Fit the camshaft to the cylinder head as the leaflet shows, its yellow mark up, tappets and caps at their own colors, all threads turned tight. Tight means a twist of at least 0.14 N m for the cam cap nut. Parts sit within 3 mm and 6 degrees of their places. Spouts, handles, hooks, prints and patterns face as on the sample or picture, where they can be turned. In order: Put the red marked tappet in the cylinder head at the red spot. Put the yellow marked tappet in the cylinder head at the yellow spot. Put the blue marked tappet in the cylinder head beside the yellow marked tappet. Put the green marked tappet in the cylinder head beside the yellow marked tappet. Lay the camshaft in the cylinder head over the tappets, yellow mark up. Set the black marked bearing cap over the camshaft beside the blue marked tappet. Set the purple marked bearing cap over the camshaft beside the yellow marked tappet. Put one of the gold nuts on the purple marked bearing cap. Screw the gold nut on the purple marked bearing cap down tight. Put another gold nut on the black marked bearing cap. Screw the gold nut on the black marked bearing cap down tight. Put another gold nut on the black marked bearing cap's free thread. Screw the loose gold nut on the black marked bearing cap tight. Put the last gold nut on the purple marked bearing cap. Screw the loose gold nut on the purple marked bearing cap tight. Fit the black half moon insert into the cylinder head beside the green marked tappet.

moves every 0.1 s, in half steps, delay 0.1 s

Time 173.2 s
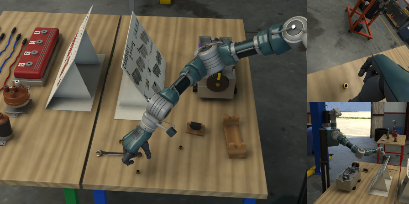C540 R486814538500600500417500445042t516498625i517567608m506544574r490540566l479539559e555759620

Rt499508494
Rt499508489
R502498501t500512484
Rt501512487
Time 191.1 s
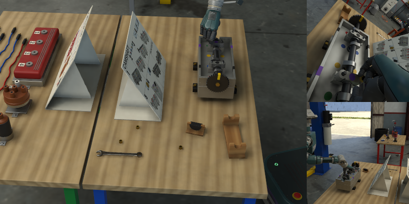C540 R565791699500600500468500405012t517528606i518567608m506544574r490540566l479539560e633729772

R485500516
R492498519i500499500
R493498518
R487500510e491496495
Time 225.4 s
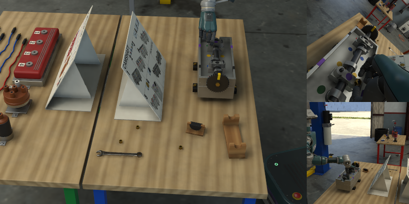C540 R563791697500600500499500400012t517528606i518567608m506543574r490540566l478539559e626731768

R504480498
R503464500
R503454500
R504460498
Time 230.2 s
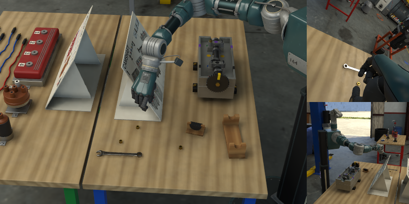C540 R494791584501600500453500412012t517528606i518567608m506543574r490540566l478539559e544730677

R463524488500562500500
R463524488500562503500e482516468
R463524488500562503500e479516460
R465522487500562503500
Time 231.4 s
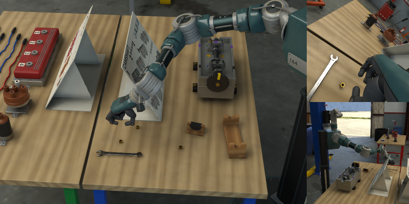C540 R471810577501600500401501517012t517528606i518567608m506543574r490540566l478539559e534745647

R498528499
R503514500
hold
hold
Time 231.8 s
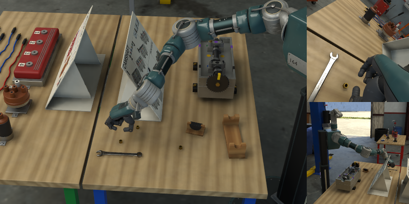C540 R470814577500600500402500520012t517528606i518567608m506543574r490540566l478539559e534747645

R504500498500498500500
R503504497500494500500
R501510498500488500500
R503514500500482500500
R503518500500478500500
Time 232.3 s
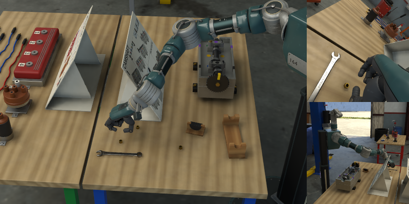C540 R470815576500600500401500513012t517528606i518567608m506543574r490540566l478539559e534747646

R503522500499476502500
R501524498499474502500
R503522497500476500500
R503524497500480500500
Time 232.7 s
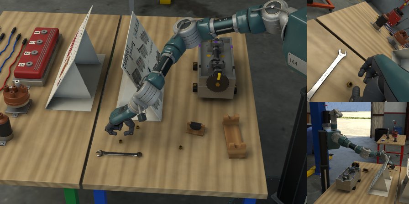C540 R470820576500600500400500496012t517528606i518567608m506543574r490540566l478539559e535748648

R503526500500482500500
R503528500
R503526500
R503522497
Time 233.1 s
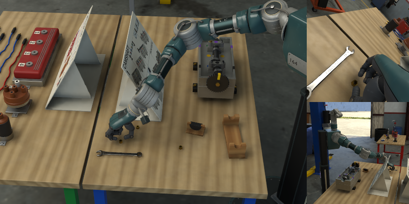C540 R470826576500600500401500486012t517528606i518567608m506543574r490540566l478539559e536750648

R503516500
R503508500
hold
R503502500
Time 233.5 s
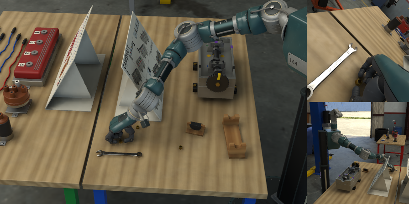C540 R470829576500600500401500486012t517528606i518566607m506543574r490540566l478539559e536752647

Rt501503500i500498500
Rt500505500i500496500
hold
Ri500496501
Ri500496501
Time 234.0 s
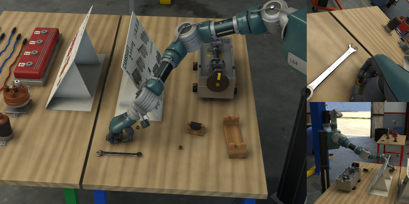C540 R470829576500600500401500486006t517532606i518563607m506543574r490540566l478539559e536752647

Ri500496501
Rt500502500i500496500
Rt501503500i501495500
hold
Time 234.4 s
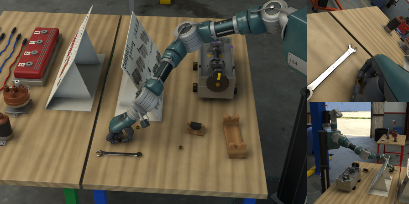C540 R469829576500600500401500486002t517534606i518559608m506543574r490540566l478539559e536752647

Rt500500499i500499500
Rt500502498i500498498m500500498r500500498l501500498
Rm500500497r500500497
Rt501504499i501497499m500500497l501500497
Rm500500497r500500497
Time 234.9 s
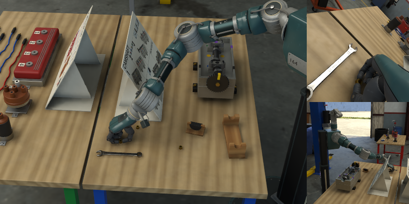C540 R469829576500600500401500486002t517534605i518559607m506544572r490540564l479539558e536752647

Rm500500497r500500497l500500498
Rm500500497r500500497l500500498
Ri500496499m500500497r500500497l500500498
hold
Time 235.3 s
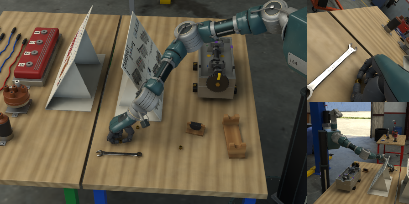C540 R470829576500600500401500486002t518535606i519559607m506544568r490540561l479540555e536752647

R506496499m500500497r500501498l500501498e497492497
R504492501
R503486500
R503480500m500501499r499501499l500501499
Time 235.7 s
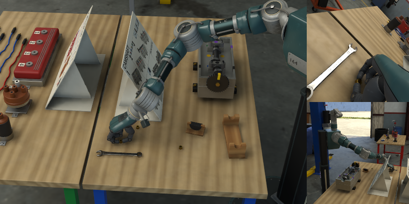C540 R470828576500600500401500486002t518534606i518559608m506544565r490541558l479540553e536750647

R503470500
R506458499500498500500
R513440497500494500500
R524428496500488500500
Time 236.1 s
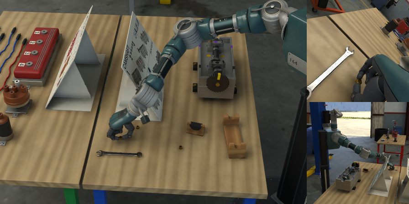C540 R470821576500600500401500485002t518534606i518559608m506545564r490541558l478541552e535747651

R551442488500470500500
R579462482500452500500
R595478479501442498500e509476546
R595482479501440498500e508474540
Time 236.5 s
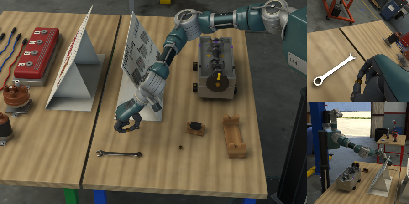C540 R482811573500600500408500460002t518534606i518559608m506545564r490541558l478541552e537741660

R594482476500440500500
R594482476500440500500
R596484477501442498500
R593482478500442497500
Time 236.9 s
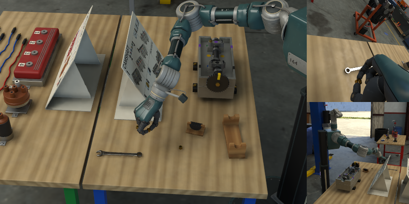C540 R501807569499600500433500425002t518534606i518559608m506545564r490541558l478541552e539738666

R593482478498440499500
R593482478498440499500
R594482476500442500500
R594482476501442498500
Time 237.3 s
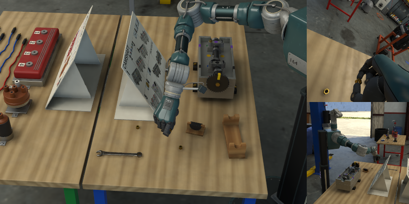C540 R520803564499600500471500404002t518534606i518559608m506545564r490541558l478541552e539736667

R594484476501442498500e490490484
R590484478501444498500
R578484481500450500500
R564488485498460499500
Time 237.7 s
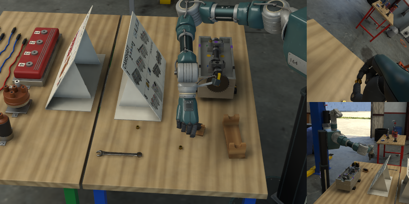C540 R539800559499600500511500401002t518534606i518559608m506545564r490541558l478541552e537735663

R544490490498472499500
R528494494501484498500
R515496497500492500500t499503499r500501500
R507498498500498500500
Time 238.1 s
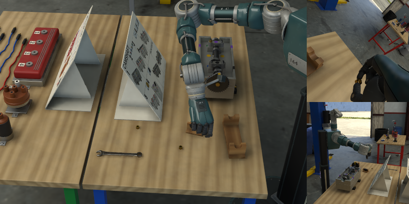C540 R547798558500600500529500404002t518534606i518559608m506545564r490542558l478541552e536735661

R503500500
hold
hold
hold
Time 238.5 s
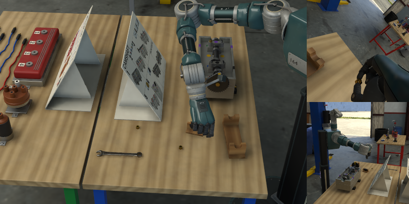C540 R547798558500600500530500404002t517534606i518559608m506545564r490542558l478541552e536735661

hold
R504500501
hold
R503500500
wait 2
R503496500
R503484500e500484503
R503470500e500468500
R503456500e502458501
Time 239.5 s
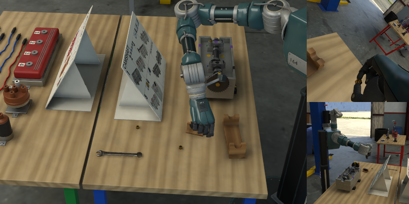C540 R547796558500600500530500404002t517534606i518559608m506545564r490542558l478541552e536732661

R503448500e500452503
R503448500e500454503
R503454500e500458503
R503462500e502462501
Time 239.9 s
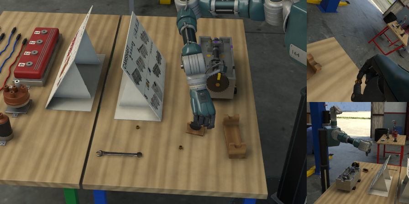C540 R547786558500600500530500404002t517534606i518559608m506545564r490542558l478541552e536722661

R503458500e502458501
R504456498e502456501
R506454499e502454501
R504456501e502454501
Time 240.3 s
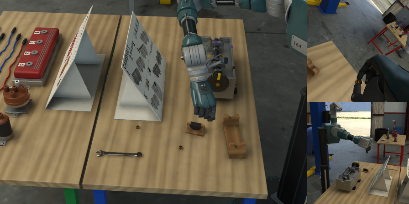C540 R547777558500600500530500404002t517534606i518559608m506545564r490542558l478541552e536713661

R503462500e500456500
R503476500e500470500
hold
hold
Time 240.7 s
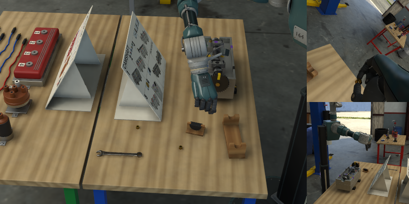C540 R547770558500600500530500404002t517534606i518559608m506545564r490542558l478541552e536707661

hold
hold
hold
B499500497
B499501489
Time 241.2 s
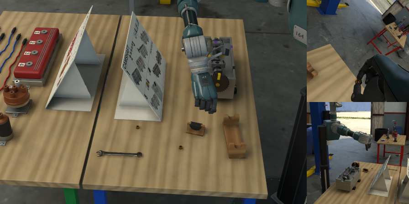C540 R547770558500600500530500404002t517534606i518559608m506545564r490542558l478541552e536707661

B498503479
B497504468
B496505460
B496506451
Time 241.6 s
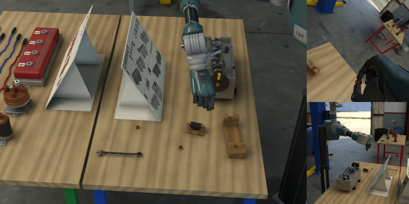C540 R546770565500600500523500403002t517534606i518559608m506545564r490542558l478541552e543707670

B496507444
B495507437
B494508431
B493509426
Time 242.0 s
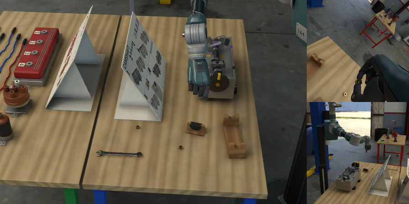C540 R544770581500600500506500400002t517534606i518559608m506545564r490542558l478541552e560707687

B493510422
B493510419
B494510417
B494510416
